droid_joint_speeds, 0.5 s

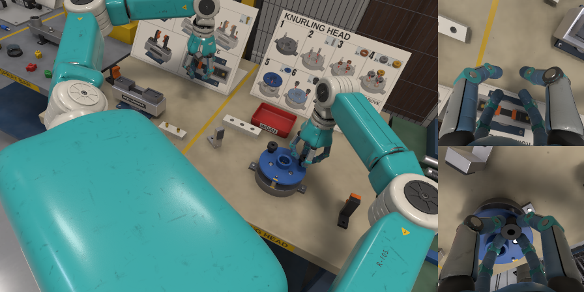R joints 98 18 -72 63 94 -93 -150, 510 9 93, 0 -1 -100, -82 -58 1, 25, tips 0 -19 123, 19 0 123, 0 19 123, -19 0 124. L joints 74 82 -55 99 -81 99 -144, 457 405 141, 0 0 -100, -100 -2 0, 35, tips 0 24 123, 24 0 123, 0 -24 123, -24 0 123. Torso joints 380. Base. Camera -79 -217 681, 52 47 -72, 76 -64 13

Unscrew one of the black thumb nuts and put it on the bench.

[0.06, 0.02, -0.11, 0.00, 0.10, 0.07, 2.16, 0.73, 0.000, -0.009, 0.000, 0.008, 0.000, 0.000, 0.000, 0.009, 0.000, -0.011, 0.000, 0.000, 0.00, 0.00, -0.01, 0.00, 0.00, 0.00, 0.00, 0.72, 0.000, 0.000, 0.000, 0.000, 0.000, 0.000, 0.000, 0.000, 0.000, 0.000, 0.000, 0.000, -0.001, 0.000, 0.000, 0.000]
